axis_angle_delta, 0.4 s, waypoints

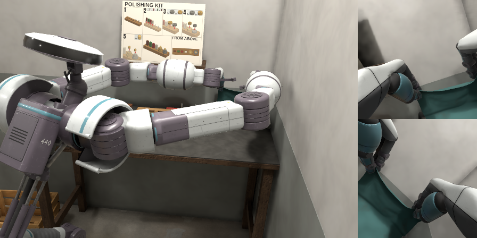R 1070 -358 976, 56 6 -83, 73 45 52, 0, tips 20 49 154, 32 62 155, 6 62 155. L 997 -185 979, 57 4 -82, -71 -47 -52, 0, tips 19 -48 154, 26 -64 155, 6 -62 153. Base. Camera -582 -867 1582, 78 46 -43, 52 -85 3

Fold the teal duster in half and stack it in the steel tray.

right position: 0.5 0.3 -0.9; rotation: 0.64 -0.42 0.64 0.7; thumb: 0.4 2.4 -0.8; index: -0.3 -1.6 -0.7; middle: 0.0 -0.7 -0.4
left position: 0.5 0.2 -1.0; rotation: 0.23 -0.97 0.00 0.7; gripper: 0.0; thumb: 0.5 -2.5 -1.0; index: 0.2 1.8 -0.8; middle: 0.0 0.5 -0.3
base: 0.0 0.0 0.0
